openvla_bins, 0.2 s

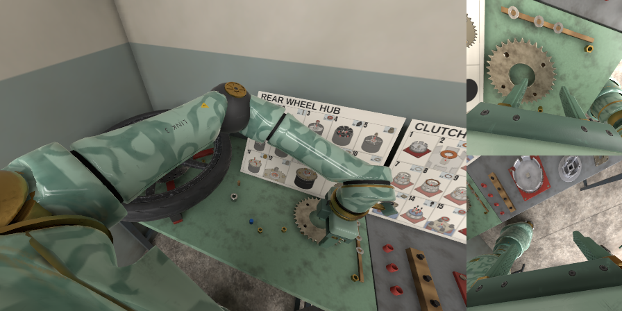R 522 252 17, 0 70 71, 82 40 -40, 110. L 245 200 471, 0 71 71, -33 67 -67, 64. Base. Head 35 45. Camera 531, 0 -71 -71

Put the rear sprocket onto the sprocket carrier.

128 128 128 128 128 128 255 126 130 130 128 132 132 148 128 128 128 128 128
